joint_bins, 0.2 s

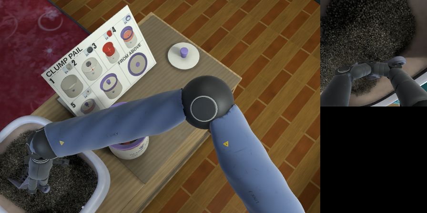R joints 117 8 -126 85 -36 31 41, 864 171 92, 3 37 -93, -75 62 23, 0, tips 0 -2 164, 15 -27 117, -15 32 178. Torso joints 531. Base. Camera 444 -28 1173, 30 -26 -92, -65 -76 0

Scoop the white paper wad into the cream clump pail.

128 136 129 147 137 92 127 0 128 128 128 128 128 128 128 128 128 128 128 128 128
